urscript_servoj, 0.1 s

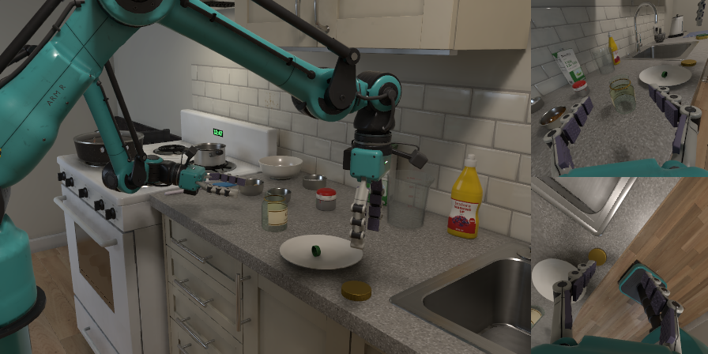R joints 15 42 117 0 90 -129, 641 -338 170, 0 0 -100, -91 -41 0, 85. L joints 20 64 160 79 66 94, 711 184 115, 70 -70 -17, -71 -71 0, 102. Torso joints 277. Camera -9 -889 507, 58 77 -27, 80 -60 0
servoj([0.2597, 0.7310, 2.0440, 0.0050, 1.5684, -2.2533]) # right
rq_move(67) # right
servoj([0.3514, 1.1212, 2.7855, 1.3853, 1.1442, 1.6435]) # left
rq_move(32) # left
set_torso([0.277])

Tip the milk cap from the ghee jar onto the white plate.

servoj([0.3489, 1.1199, 2.7869, 1.3852, 1.1417, 1.6440]) # left
